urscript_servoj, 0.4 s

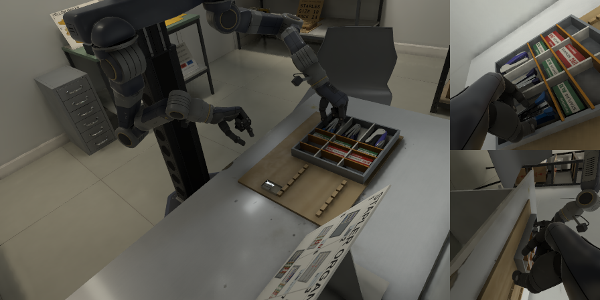R joints -6 -18 -11 134 29 -68 -92, 353 -31 831, 71 7 -70, -5 100 5, 17, tips 15 24 125, 15 69 126, 6 43 74, -10 40 66, -21 39 59. L joints 65 67 -101 105 35 -57 59, 512 225 786, 5 -11 -99, -100 -8 -5, 13, tips 15 -27 124, 15 -65 126, 6 -44 70, -10 -41 62, -21 -40 56. Torso joints 492. Base. Camera 908 -581 1397, -61 50 -61, 72 68 -16
servoj([-0.1003, -0.3115, -0.1952, 2.3342, 0.5075, -1.1831, -1.6043]) # right
rq_move(210) # right
set_thumb([0.015, 0.024, 0.125]) # right
set_index([0.015, 0.069, 0.126]) # right
set_middle([0.006, 0.043, 0.074]) # right
set_ring([-0.010, 0.040, 0.066]) # right
set_little([-0.021, 0.039, 0.059]) # right
servoj([1.1394, 1.1629, -1.7602, 1.8329, 0.6167, -0.9944, 1.0299]) # left
rq_move(222) # left
set_thumb([0.015, -0.027, 0.124]) # left
set_index([0.015, -0.065, 0.126]) # left
set_middle([0.006, -0.044, 0.070]) # left
set_ring([-0.010, -0.041, 0.062]) # left
set_little([-0.021, -0.040, 0.056]) # left
set_torso([0.492])
set_base([0.000, 0.000, 0.0000])

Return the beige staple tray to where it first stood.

rq_move(211) # right
set_thumb([0.015, 0.025, 0.125]) # right
set_middle([0.006, 0.044, 0.074]) # right
set_little([-0.022, 0.040, 0.059]) # right
servoj([1.1368, 1.1785, -1.7413, 1.8490, 0.6378, -1.0148, 1.0279]) # left
rq_move(220) # left
set_thumb([0.016, -0.027, 0.124]) # left
set_index([0.015, -0.066, 0.126]) # left
set_middle([0.007, -0.044, 0.072]) # left
set_ring([-0.010, -0.041, 0.064]) # left
set_little([-0.021, -0.040, 0.057]) # left
set_base([0.000, 0.000, 0.0002])
